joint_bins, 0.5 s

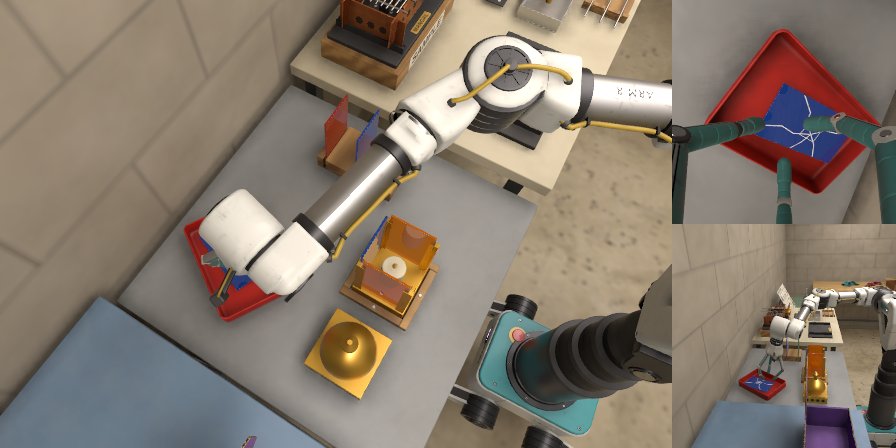R joints 102 -15 -103 60 87 -82 99, 681 210 76, 23 -10 -97, 89 -39 25, 46, tips 0 -29 200, 26 15 199, -25 15 199. Torso joints 265. Base. Camera 409 376 872, 19 -35 -92, -88 -48 0

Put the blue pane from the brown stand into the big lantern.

147 194 144 205 146 117 111 66 128 128 128 128 128 128 128 128 128 128 128 128 128
